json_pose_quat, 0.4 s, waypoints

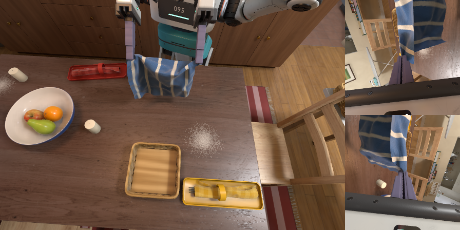R 495 -62 333, 76 23 -61, 59 18 79, 2. L 425 168 333, 75 23 -62, -59 -18 -79, 2. Base. Camera 845 215 754, -41 -13 -90, -34 94 2
{"right": {"position": [0.495, -0.062, 0.333], "rotation": [0.261, 0.535, 0.721, 0.355], "gripper": 0.002}, "left": {"position": [0.425, 0.168, 0.333], "rotation": [0.351, -0.722, 0.537, -0.260], "gripper": 0.002}, "base": [0.000, 0.000, 0.000]}

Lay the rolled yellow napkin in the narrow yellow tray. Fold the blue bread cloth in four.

{"right": {"position": [0.493, -0.063, 0.331], "rotation": [0.259, 0.536, 0.722, 0.352], "gripper": 0.000}, "left": {"position": [0.423, 0.167, 0.331], "rotation": [0.347, -0.723, 0.537, -0.260], "gripper": 0.000}}
